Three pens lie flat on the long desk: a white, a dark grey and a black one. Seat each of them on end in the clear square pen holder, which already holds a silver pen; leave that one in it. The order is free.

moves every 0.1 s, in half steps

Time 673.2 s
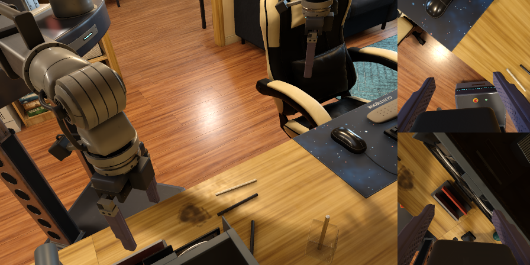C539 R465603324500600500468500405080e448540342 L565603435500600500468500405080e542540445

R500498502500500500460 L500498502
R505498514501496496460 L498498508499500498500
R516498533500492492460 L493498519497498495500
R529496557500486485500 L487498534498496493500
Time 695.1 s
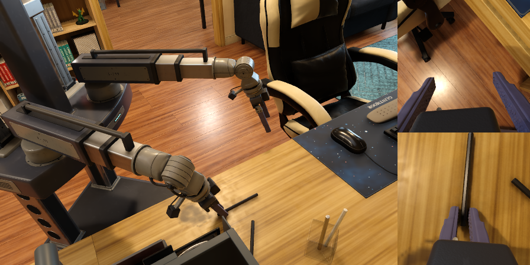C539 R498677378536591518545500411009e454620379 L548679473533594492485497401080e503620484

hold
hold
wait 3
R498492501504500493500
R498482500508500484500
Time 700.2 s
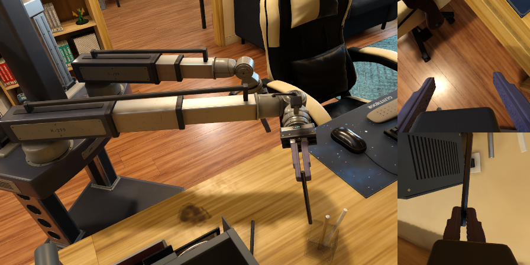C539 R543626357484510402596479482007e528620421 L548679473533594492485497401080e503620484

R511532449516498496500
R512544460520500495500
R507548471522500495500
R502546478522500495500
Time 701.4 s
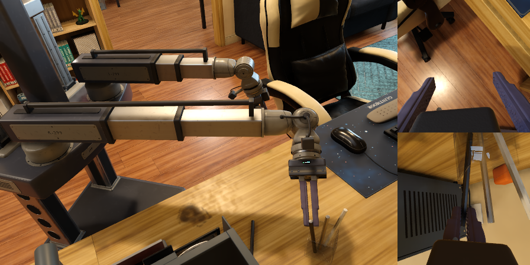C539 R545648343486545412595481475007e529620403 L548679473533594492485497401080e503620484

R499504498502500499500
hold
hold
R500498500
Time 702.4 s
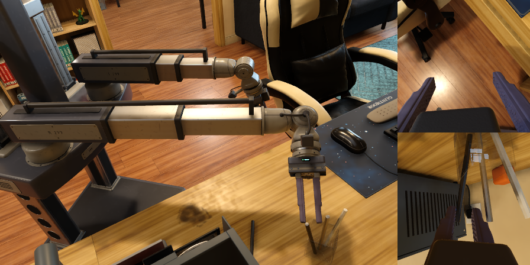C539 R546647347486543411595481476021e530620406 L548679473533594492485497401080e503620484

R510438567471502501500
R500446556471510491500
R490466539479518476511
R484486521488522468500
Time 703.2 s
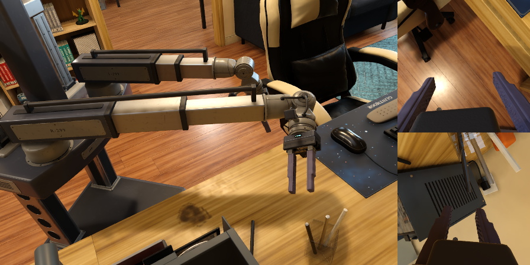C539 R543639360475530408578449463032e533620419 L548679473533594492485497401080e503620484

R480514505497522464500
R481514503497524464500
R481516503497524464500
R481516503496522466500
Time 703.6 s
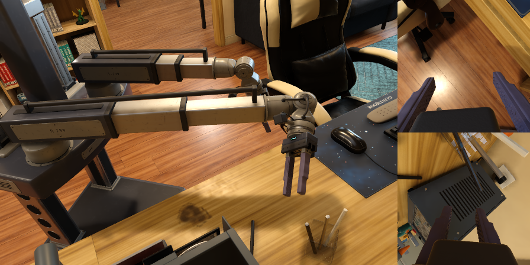C539 R540642361470534411559433454032e533620418 L548679473533594492485497401080e503620484

R478516505497522464500
R479518503497522464500
R481520503497524464500
R481520503496524466500
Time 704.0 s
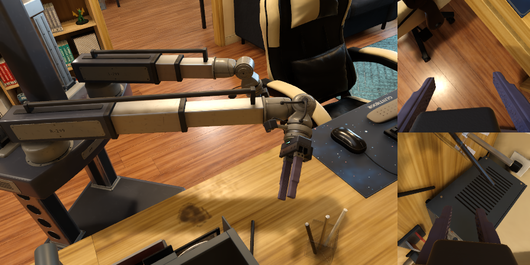C539 R535646361465541416530420448032e532620416 L548679473533594492485497401080e503620484

R481520503496522466500
R481520503496522466500
R481522501497524464500
R483522502497524464500
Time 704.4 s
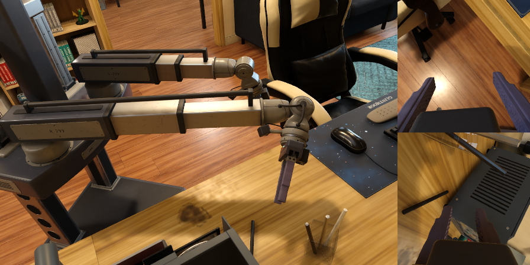C539 R532650362463548421502415448032e530620414 L548679473533594492485497401080e503620484

R483522502496524466500
R483520504496524466500
R483522504496524466500
R483522504496522466500
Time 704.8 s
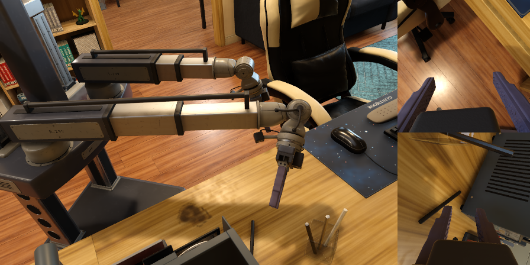C539 R529654362462554425477416451032e527620412 L548679473533594492485497401080e503620484

R483520502496524466500
R485520502496524466500
R485520502497524464500
R484520504496524466500
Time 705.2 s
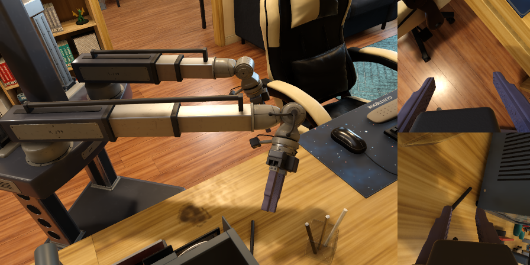C539 R526659363464562430447425460032e523620410 L548679473533594492485497401080e503620484

R484520504496524466500
R487520503496524466500
R487518503496524466500
R486518505496524466500
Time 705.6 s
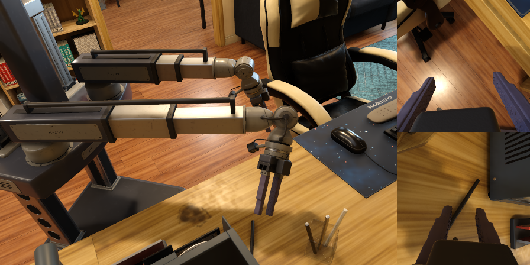C539 R523663363469569435425440472032e518620408 L548679473533594492485497401080e503620484

R486516505496524466500
R487516503496524466500
R487516503498526467500
R487514503498526467500
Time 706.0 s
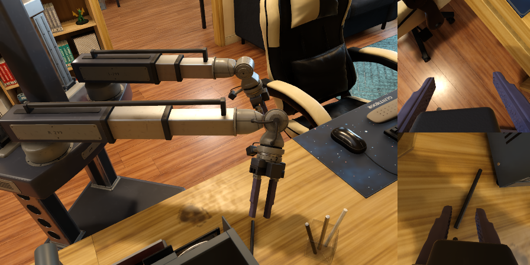C539 R520667364475575438410459488032e511620407 L548679473533594492485497401080e503620484

R489512503496524466500
R489512503496524466500
R488510505498524467500
R489510503498524467500
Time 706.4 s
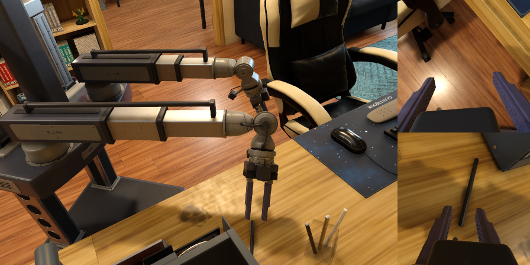C539 R519669365481578441402478502032e504620406 L548679473533594492485497401080e503620484

R491508504499522471500
R493506502500518475500
R495504503500514484500
R496500501501508490500
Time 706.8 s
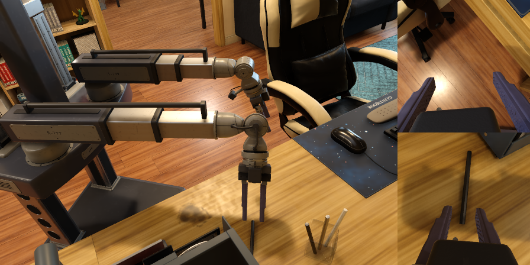C539 R517671365488581443402498517032e499620406 L548679473533594492485497401080e503620484

hold
R500498500
hold
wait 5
R498504500504500499500
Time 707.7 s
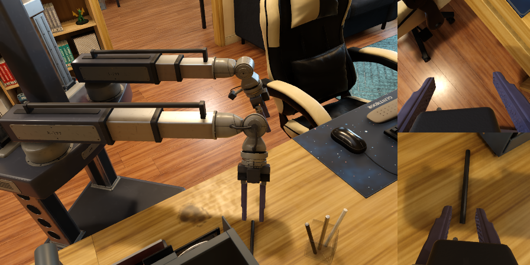C539 R517671366489582443402500519032e499620405 L548679473533594492485497401080e503620484

R499512498511500499500
R499516496516500496500
R499518496516500496490
R497516497516500496500
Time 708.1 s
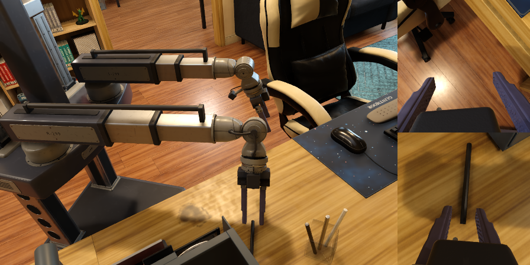C539 R517674365491586451402500519032e498620401 L548679473533594492485497401080e503620484

R499514498515500498500
R499512498513500497500
R499508498511500499500
R498504500
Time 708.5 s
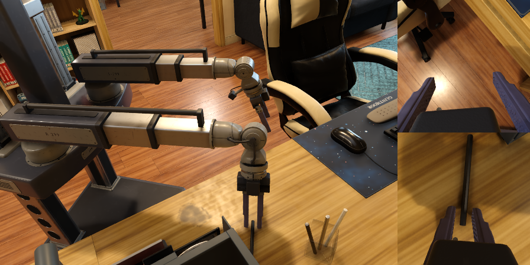C539 R517677364492590458402500519022e497620396 L548679473533594492485497401080e503620484

R500500500502500499500
hold
R498498500500500500478
hold
hold
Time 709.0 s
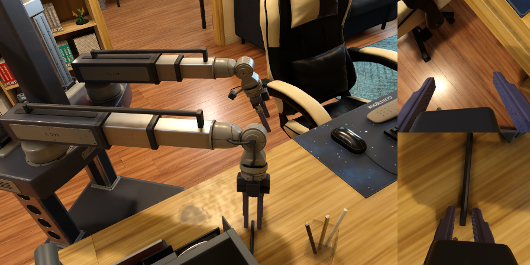C539 R516677364492591460402500519022e497620396 L548679473533594492485497401080e503620484

hold
hold
hold
hold
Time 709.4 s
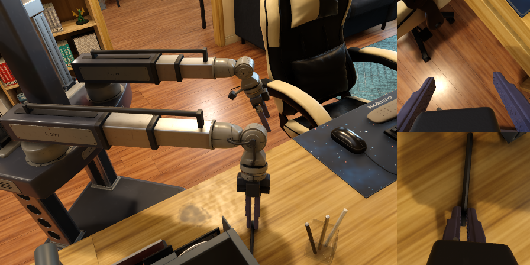C539 R516677364492591460402500519008e497620396 L548679473533594492485497401080e503620484

hold
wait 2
R500490502492500500500
R501482504483500502500
R502470507472500505500
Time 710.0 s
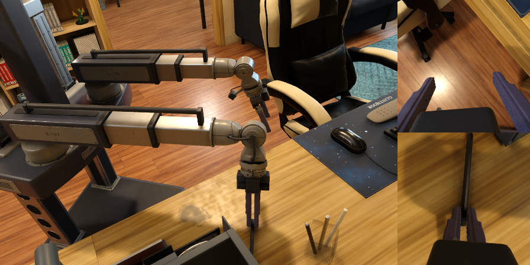C539 R517675365492588453402500519007e497620399 L548679473533594492485497401080e503620484

R504462507468502504500
R511470505474502489500
R518484501484502473500
R522496495497500462500
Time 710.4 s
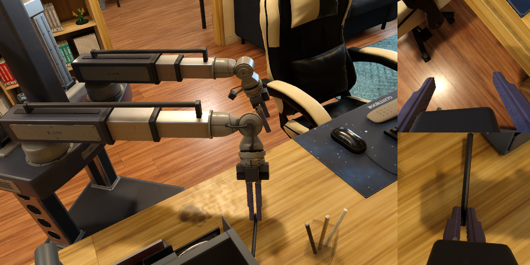C539 R519671365499581441403513519007e496620407 L548679473533594492485497401080e503620483

R524502496504500460500
R520502493509500459500
R520498493511500457500
R518494492511498457500
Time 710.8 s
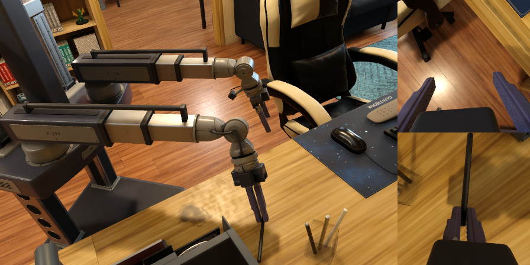C539 R524671364522581446410538521007e487620404 L548679473533594492485497401080e503620484

R518490492513498458500
R517486490512500460500
R517482492514500460500
R516478494514500460500
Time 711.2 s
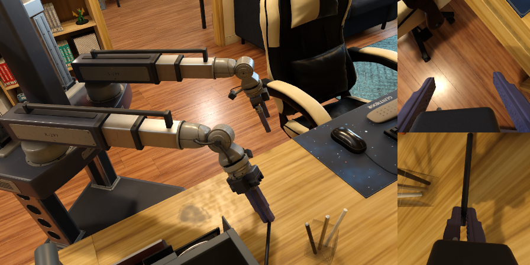C539 R527669363544577454423559526007e477620399 L548679473533594492485497401080e503620484

R516474496516500461500
R513472497519502459500
R511470499520502462500
R511468499522504462500
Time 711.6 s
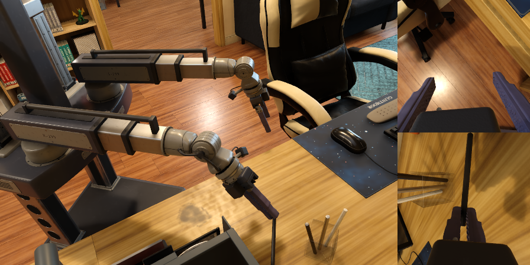C539 R530663362563569464441572536007e468620394 L548679473533594492485497401080e503620484

R510468501524504465500
R508466500525506465500
R508466502527506468500
R508466502528506470500
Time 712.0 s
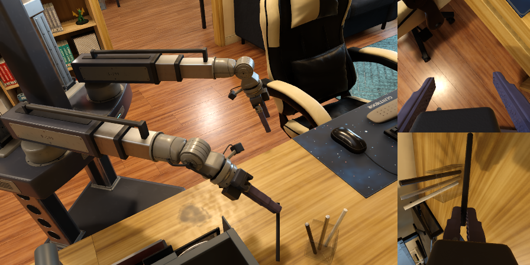C539 R532658362575560471458576550007e462620390 L548679473533594492485497401080e503620484

R507466504528504470500
R507462504528506470500
R505460503530506471500
R507458504530506471500
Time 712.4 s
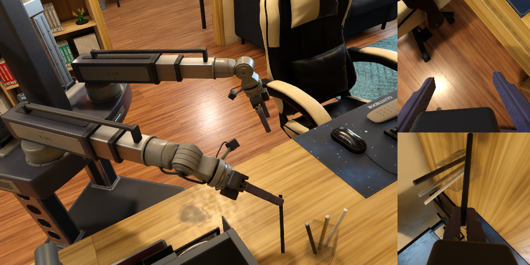C539 R533651363584549480475570567007e458620386 L548679473533594492485497401080e503620484

R506456501530506471500
R506452501530506471500
R504450501530506471500
R504450501530506471500
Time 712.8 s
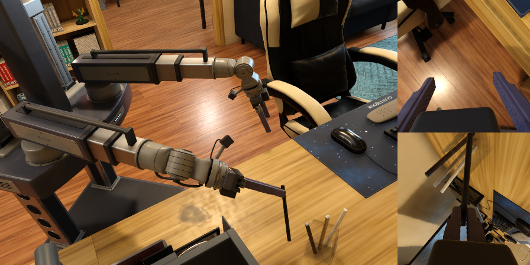C539 R535641363593534485493556583007e455620384 L548679473533594492485497401080e503620484

R504448499530508471500
R505448497530508471500
R505448497530508471500
R503450497530506473500
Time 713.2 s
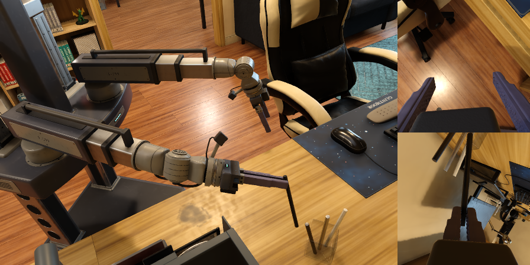C539 R536632363597519486506537593007e453620383 L548679473533594492485497401080e503620484

R503454497529506474500
R503464495524506479500
R503474497516504486500
R500484498508502492500
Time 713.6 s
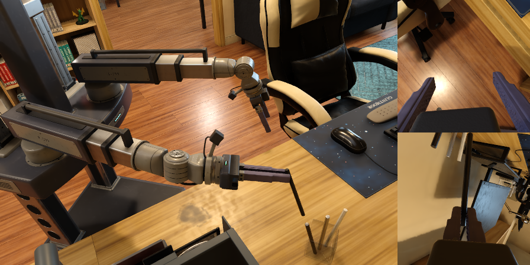C539 R536626362598509485513521597007e453620383 L548679473533594492485497401080e503620484

hold
hold
hold
R520500493
R539504485501502502500
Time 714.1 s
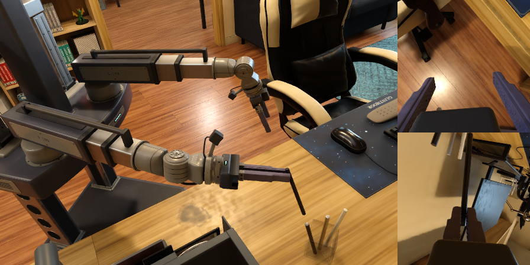C539 R537625361598508485513521597007e453620383 L548679473533594492485497401080e503620484

R549516479502500507500
R542528480503500513500
R531534483502498515500
R519534488502500517500
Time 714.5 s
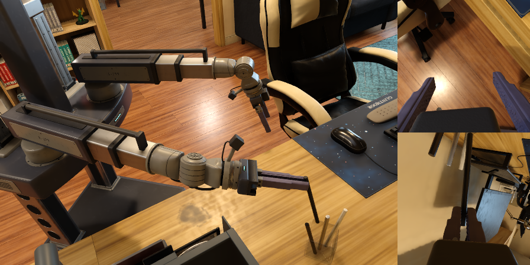C539 R546630358598516485512520597007e463620379 L548679473533594492485497401080e503620484

R512534493502500517500
R512534495502500515500
R514532495502500515500
R514534495502500515500
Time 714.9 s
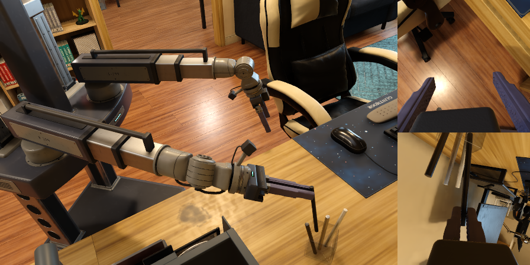C539 R549637356595527485509520598007e467620377 L548679473533594492485497401080e503620484

R514534493504500517500
R514534493504500517500
R514530495502500515500
R512528495502500515500
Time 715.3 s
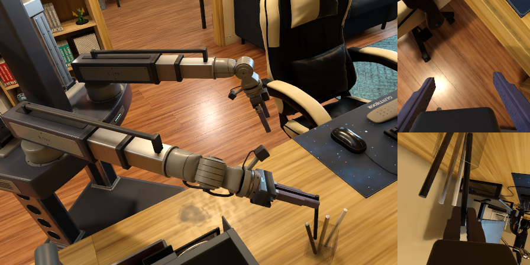C539 R552644355592537486507519598007e472620375 L548679473533594492485497401080e503620484

R511526497503500513500
R509522496501500511514
R507514498500500508500
hold
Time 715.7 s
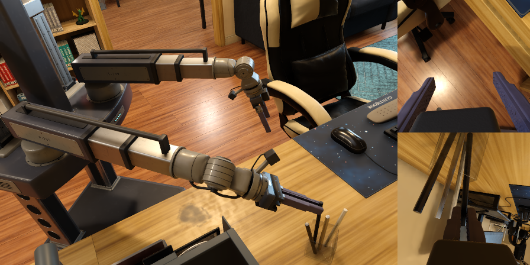C539 R554648354588545486506519598007e476620374 L548679473533594492485497401080e503620484

hold
hold
hold
hold
hold
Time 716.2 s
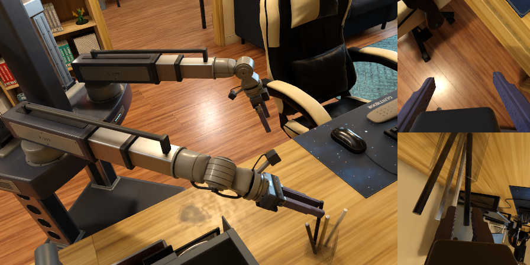C539 R554649354588545486506519598021e476620374 L548679473533594492485497401080e503620484

R481490503501500496500
R461480507501500490500
R444462510497500481500
R437448511496500476511
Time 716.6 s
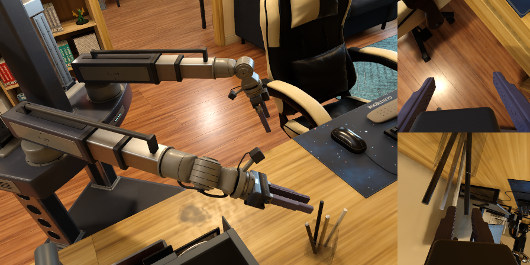C539 R546644356592538486507519598021e469620376 L548679473533594492485497401080e503620484

R420454513495500478500
R407466515498500485500
R403476516499500489500
R409482516498500491525
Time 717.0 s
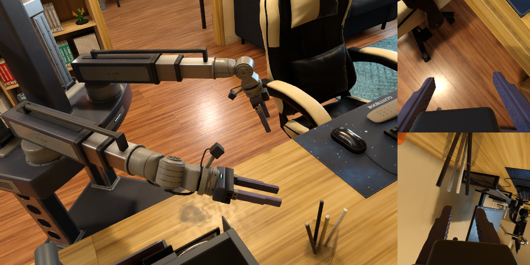C539 R528638358595528486509519598037e450620380 L548679473533594492485497401080e503620484

R428486515
R448490511499500496500
R474494506
hold
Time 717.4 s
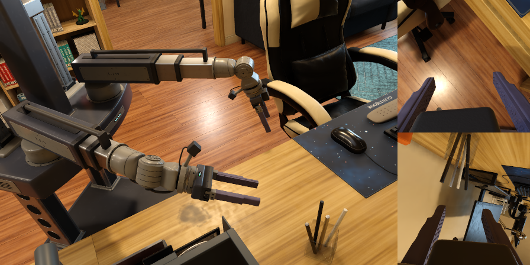C539 R519636360596526485510520598050e438620382 L548679473533594492485497401080e503620484

hold
R500498500
hold
hold
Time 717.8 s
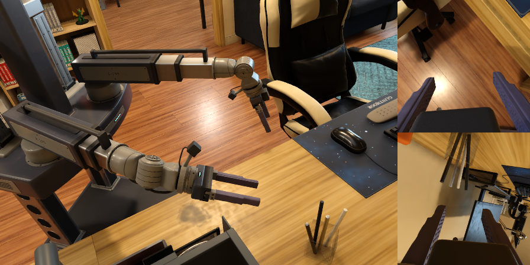C539 R519636360596526485510520598050e438620382 L548679473533594492485497401080e503620484

hold
hold
hold
hold
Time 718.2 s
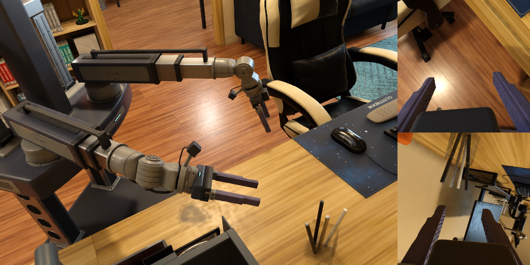C539 R519636360596526485510520598050e438620382 L548679473533594492485497401080e503620484

done
